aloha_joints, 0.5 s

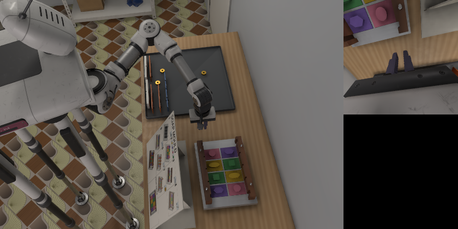R joints -36 105 104 119 84 70 27, 638 -153 110, 1 -1 -100, -96 29 -1, 16. Torso joints 684. Base. Camera 297 -845 1336, 16 55 -82, 93 -37 -7
[-0.630, 1.831, 1.816, 2.080, 1.461, 1.227, 0.467, 0.14, 0.684, 0.000, 0.000, 0.000]

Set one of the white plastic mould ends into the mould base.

[-0.972, 1.870, 1.821, 2.206, 1.477, 1.196, 0.686, 0.14, 0.684, 0.000, 0.000, 0.000]
